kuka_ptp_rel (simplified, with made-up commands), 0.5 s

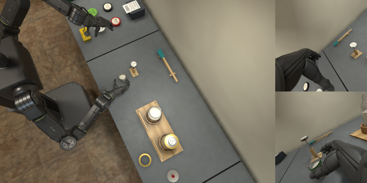R joints 4 47 -12 113 39 -28 85, 553 -231 878, 46 80 -37, 87 -50 0, 67, tips 13 -1 105, 18 77 106, 3 79 106, -10 80 102, -23 81 89. L joints 131 12 -115 84 97 -67 70, 568 -11 1110, 0 0 -100, -100 0 0, 81, tips 13 10 103, 18 -89 104, 3 -90 105, -11 -90 102, -24 -88 86. Torso joints 653. Base. Camera 460 -644 2009, 13 25 -96, 89 -45 0

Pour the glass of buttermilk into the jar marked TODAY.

R: PTP_REL {A1 2.22, A2 -5.82, A3 -3.20, A4 -4.29, A5 -3.82, A6 0.91, A7 -1.84}
R: GRIP(50.7)
R: SET_thumb({thumb_x 1.2, thumb_y 16.3, thumb_z 0.0})
R: SET_index({index_x -0.1, index_y -9.1, index_z 0.0})
R: SET_middle({middle_x 0.1, middle_y -7.5, middle_z -1.0})
R: SET_ring({ring_x 0.0, ring_y -3.8, ring_z 0.0})
R: SET_little({little_x 0.2, little_y -3.6, little_z 1.9})
L: PTP_REL {A1 0.04, A2 -0.04, A3 0.01, A4 0.04, A5 0.00, A6 -0.03, A7 0.07}
